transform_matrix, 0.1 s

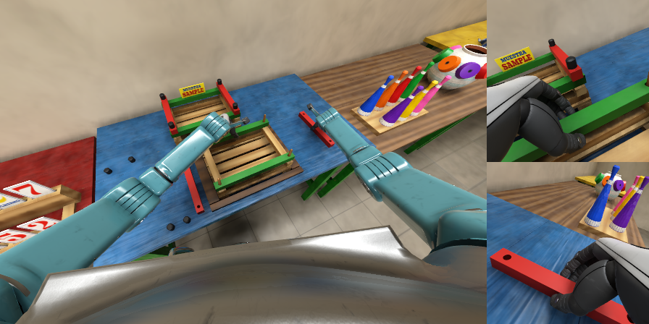R 638 -438 20, 40 13 -91, 32 -95 0, 26, tips 15 25 125, 21 69 126, 4 64 126. L 590 -30 94, 14 -40 -91, -96 -29 -2, 31, tips 15 -23 124, 21 -69 125, 4 -69 125. Base. Camera 117 -9 609, 53 -7 -85, -13 -99 0
right matrix: 0.859 0.324 0.397 0.638 0.295 -0.946 0.134 -0.438 0.418 0.002 -0.908 0.020; gripper: 0.026; thumb: 0.015 0.025 0.125; index: 0.021 0.069 0.126; middle: 0.004 0.064 0.126
left matrix: 0.258 -0.956 0.141 0.590 -0.870 -0.293 -0.397 -0.030 0.421 -0.020 -0.907 0.094; gripper: 0.031; thumb: 0.015 -0.023 0.124; index: 0.021 -0.069 0.125; middle: 0.004 -0.069 0.125
base: 0.000 0.000 0.000

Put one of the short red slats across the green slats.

right matrix: 0.859 0.324 0.396 0.638 0.295 -0.946 0.134 -0.438 0.418 0.002 -0.908 0.021; gripper: 0.007; thumb: 0.016 0.038 0.122; index: 0.021 0.058 0.124; middle: 0.004 0.063 0.124
left matrix: 0.257 -0.956 0.141 0.590 -0.869 -0.293 -0.398 -0.030 0.422 -0.020 -0.906 0.096; gripper: 0.035; thumb: 0.015 -0.021 0.124; index: 0.021 -0.071 0.125; middle: 0.004 -0.071 0.125
